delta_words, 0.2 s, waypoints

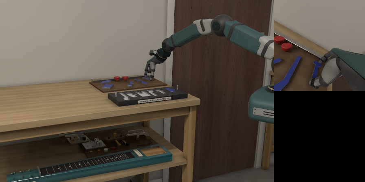R 68 430 1890, -24 97 -9, -35 0 94, 39, tips 15 10 124, 15 83 126, 6 44 70. Base. Camera 454, 0 26 97, 100 -1 0

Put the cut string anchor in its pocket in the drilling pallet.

R right 1 down 1 tipnear 3 cw 12 tipleft 11 close 3t500502500i501499500m500500500 B500500500
